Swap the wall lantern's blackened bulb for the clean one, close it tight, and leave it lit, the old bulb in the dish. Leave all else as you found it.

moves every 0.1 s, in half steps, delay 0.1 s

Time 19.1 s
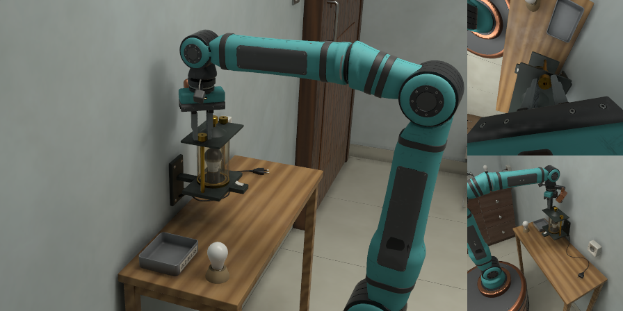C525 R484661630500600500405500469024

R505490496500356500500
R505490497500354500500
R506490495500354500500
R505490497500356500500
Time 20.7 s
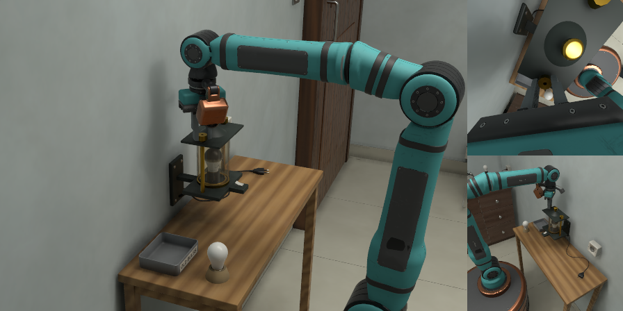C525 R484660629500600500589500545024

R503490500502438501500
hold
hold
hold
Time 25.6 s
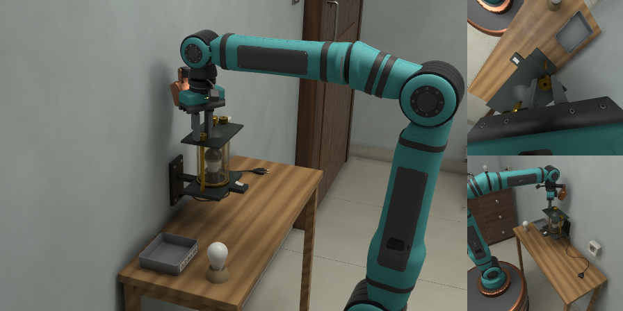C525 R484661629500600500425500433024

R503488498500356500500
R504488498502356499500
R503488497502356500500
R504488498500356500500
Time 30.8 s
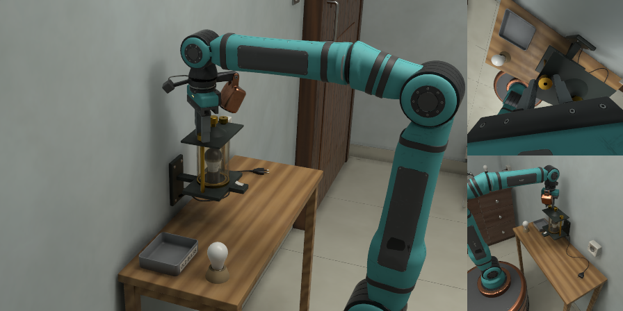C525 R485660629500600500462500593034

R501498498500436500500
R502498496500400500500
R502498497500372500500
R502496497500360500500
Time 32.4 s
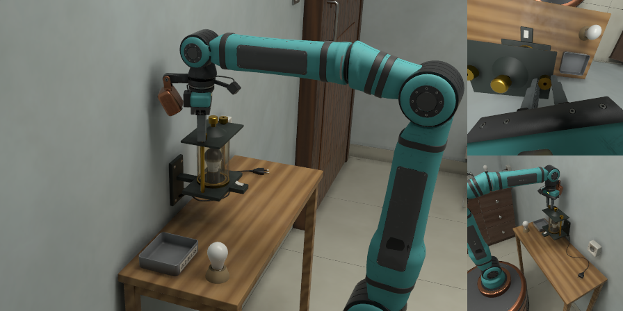C525 R484660629500600500508500400024

R504490499502356500500
R505490498502356501500
R506490499500356500500
R504490499500356500500
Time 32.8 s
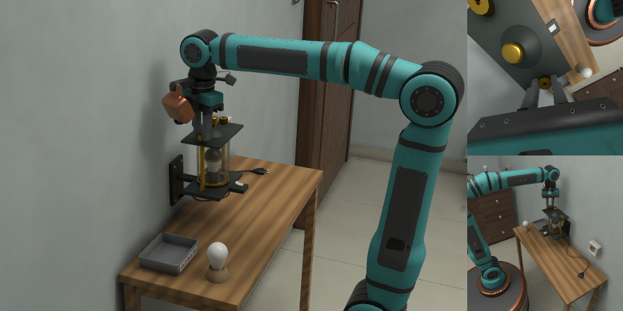C525 R484660629500600500579500438024

R504490500500356500500
R502496499502356499500
R502496500502356500500
R502496498502358500500
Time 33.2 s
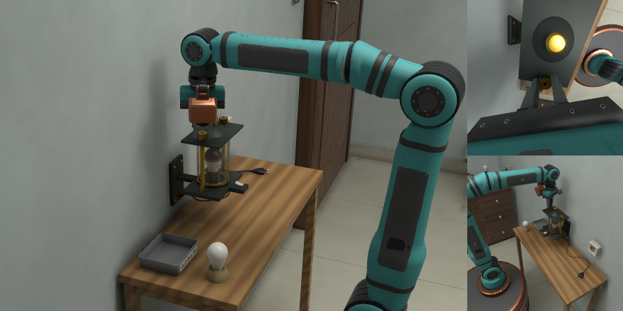C525 R484659629499600500599501516024

R502498499501360498500
R503498499501394498500
hold
R501498499500478500500
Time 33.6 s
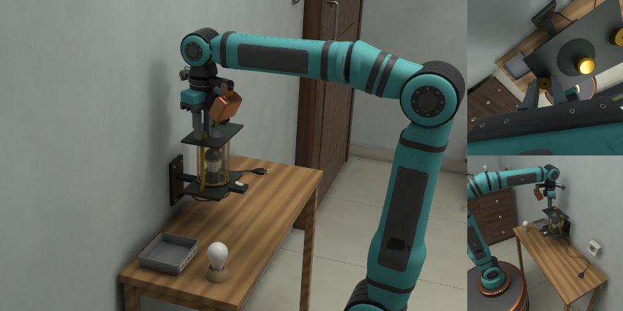C525 R485659629500600500563500578024

hold
hold
hold
R503482498500512500500
R503470490500530500500
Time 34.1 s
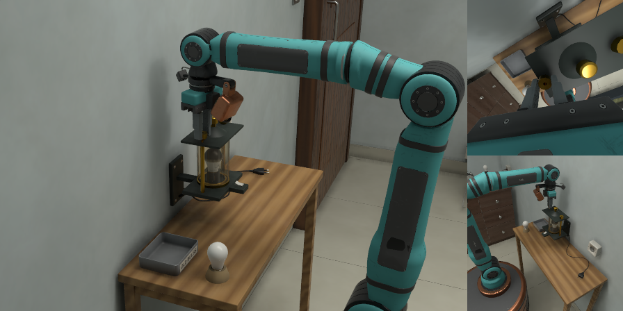C525 R485659629500600500559500581024

R507472470500560500500
R513490443500586500500
R521518421500606500500
R529542408499614502500
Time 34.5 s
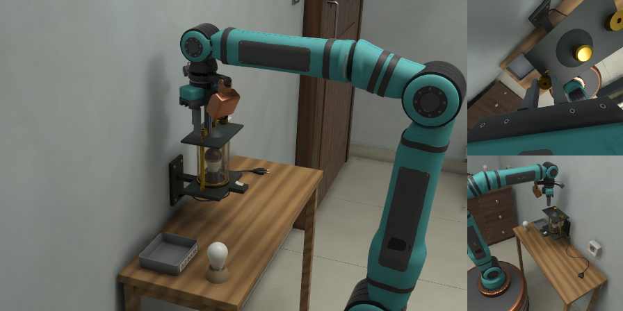C525 R485656626500600500579500562024

R537568409499620502500
R545588416499624502500
R551610429500626502500
R553626445498626502500
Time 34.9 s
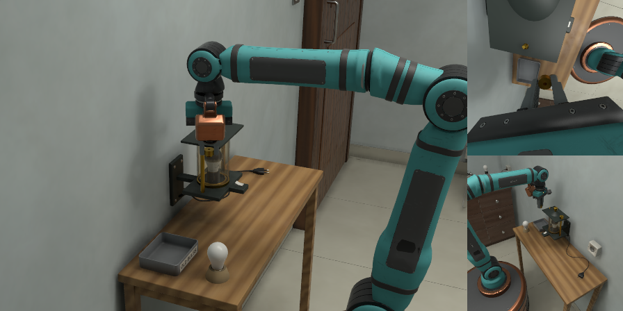C525 R490666611500600501600500499024

R556638462498626500500
R557646475498626501500
R554650485500626500500
R554652491500626500500
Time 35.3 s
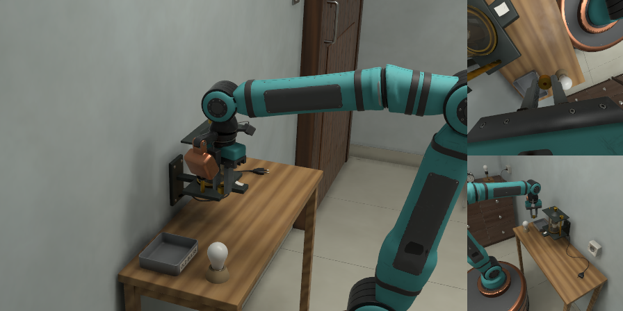C525 R499688603500600500574500432024

R546652495500624500500
R539646497499620502500
R527622500501598502500
R516594500502572500500
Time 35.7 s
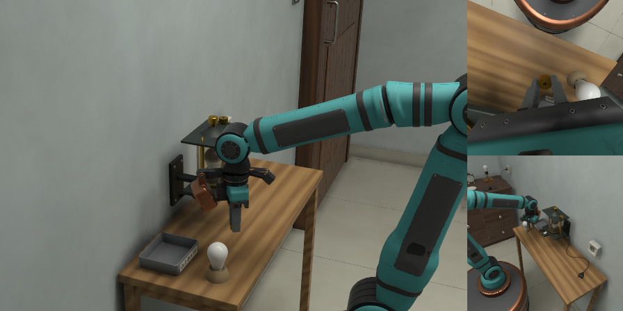C525 R507714602500600500511500401024

R508566500502542500500
R504550499500520500500
R502532500
hold
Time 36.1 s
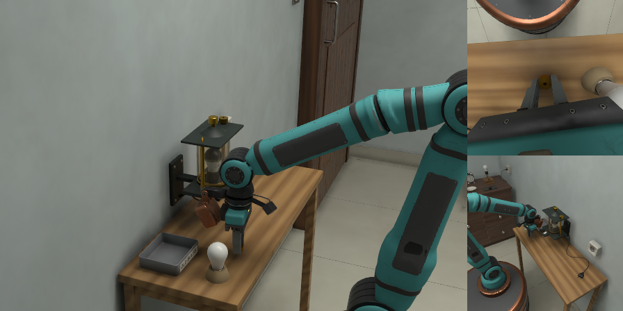C525 R508728602500600500478500402024

hold
hold
R502502500500500500514
hold
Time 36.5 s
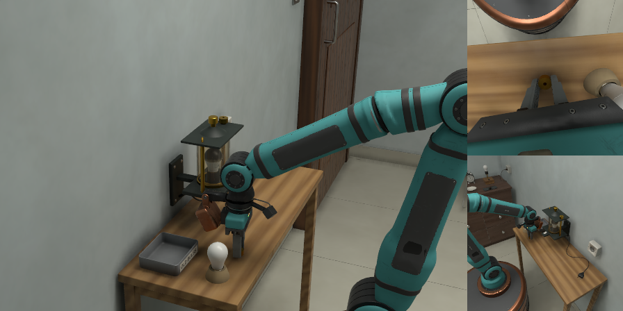C525 R509730602500600500478500403024

hold
hold
R500496500
hold
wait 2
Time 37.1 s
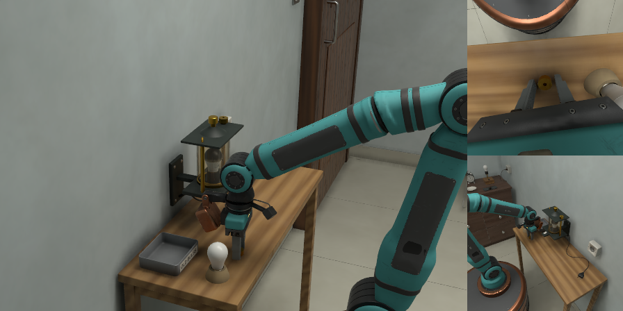C525 R509730602500600500478500403038

R504478499
R508458498500502500500
R522438497500514500500
R538430497500530500500
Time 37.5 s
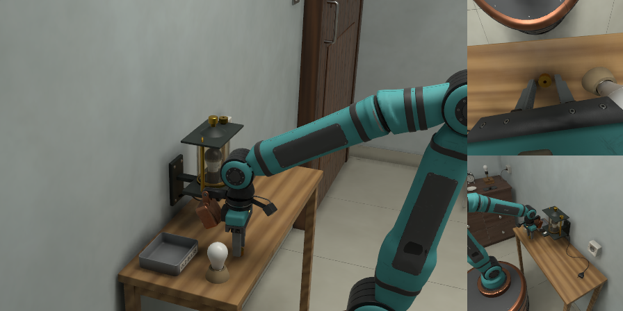C525 R509726602500600500477500403038

R556414503500562500500
R567396509501592502500
R566382519500614500500
R557374532500624500500
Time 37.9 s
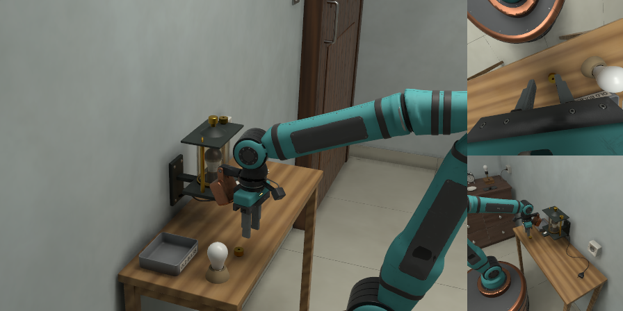C525 R518712603499600500443500417038

R541372547499626498500
R527372557501626498500
R513374570501626498500
R497378580501626498500
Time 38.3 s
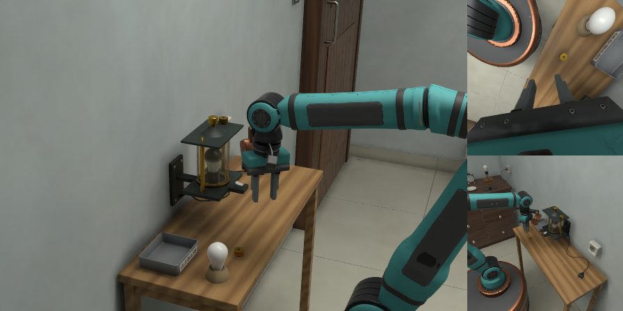C525 R525691610499600500403499475038

R483382591500626498500
R470390599500624498500
R458398605500624498500
R447408610500624500500
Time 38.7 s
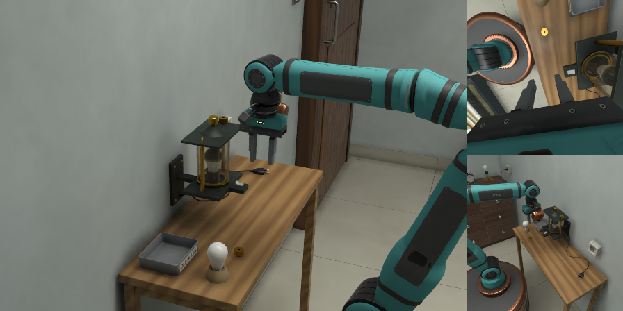C525 R522671625499600500411500546038

R437418613500626500500
R430428616500626500500
R423442618501626498500
R420456614501624498500
